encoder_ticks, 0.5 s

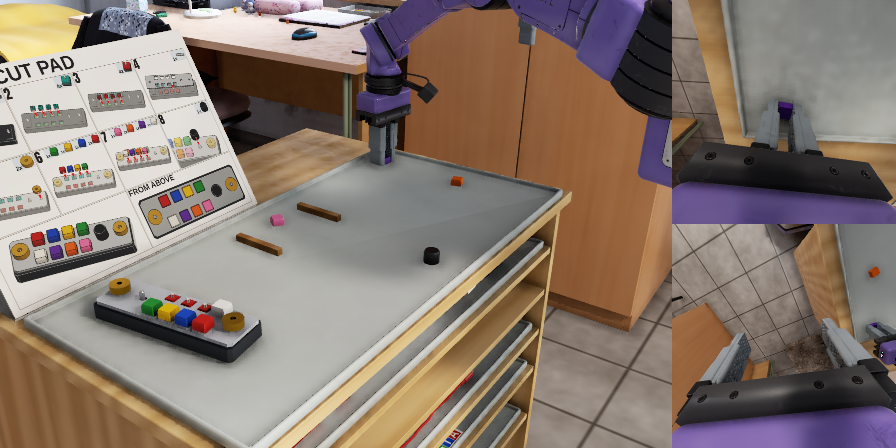R joints 105 42 91 98 60 123 -166, 500 -160 228, 0 0 -100, 0 100 0, 94. L joints 107 -15 3 46 22 -71 39, 641 96 18, 0 0 -100, -11 99 0, 17. Torso joints 680. Base. Camera -256 939 469, 70 -57 -43, -63 -77 -1
3242,2529,3082,3163,2730,3449,160,94,3264,1879,2078,2574,2293,1244,2497,17,680,0,0,2048

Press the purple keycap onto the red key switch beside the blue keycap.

3243,2529,3082,3164,2730,3450,161,94,3364,1894,2092,2668,2303,1239,2491,0,680,0,0,2048
